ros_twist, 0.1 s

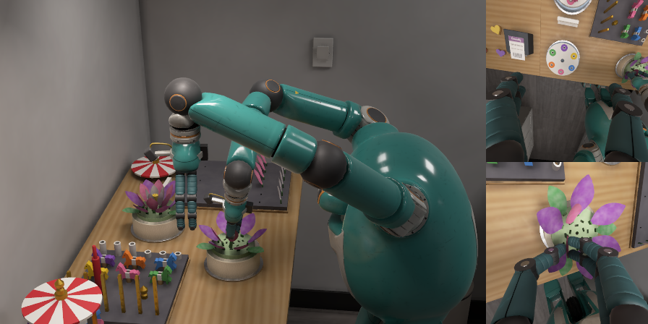R 421 15 144, 10 -36 -93, -17 -92 34, 1, tips 0 -9 145, 12 8 146, -12 9 146. L 489 375 440, 0 1 -100, 0 -100 -1, 126, tips 0 75 145, 12 -74 147, -12 -74 147. Base. Camera 344 1600 1148, 2 -89 -45, -100 -2 -2

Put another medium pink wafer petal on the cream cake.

right_twist: {linear: {x: -0.006, y: 0.002, z: -0.017}, angular: {x: 0.00, y: 0.00, z: 0.00}}
right_gripper: {position: 0.000}
right_thumb: {thumb_x: 0.000, thumb_y: 0.000, thumb_z: 0.000}
right_index: {index_x: 0.000, index_y: 0.000, index_z: 0.000}
right_middle: {middle_x: 0.000, middle_y: 0.000, middle_z: 0.000}
left_twist: {linear: {x: 0.000, y: 0.000, z: 0.000}, angular: {x: 0.00, y: 0.00, z: 0.00}}
left_gripper: {position: 0.126}
left_thumb: {thumb_x: 0.000, thumb_y: 0.000, thumb_z: 0.000}
left_index: {index_x: 0.000, index_y: 0.000, index_z: 0.000}
left_middle: {middle_x: 0.000, middle_y: 0.000, middle_z: 0.000}
cmd_vel: {linear: {x: 0.000, y: 0.000}, angular: {z: 0.00}}
